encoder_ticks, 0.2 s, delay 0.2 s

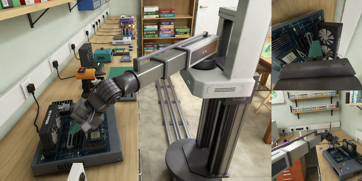R joints -44 134 129 -32 -54 137, 656 482 132, 72 11 -68, 68 10 73, 0. Torso joints 647. Camera 449 987 555, -2 -87 -49, -100 4 -3
1544,134,129,1683,1436,3603,0,647

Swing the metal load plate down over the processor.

1519,116,111,1660,1432,3628,0,647
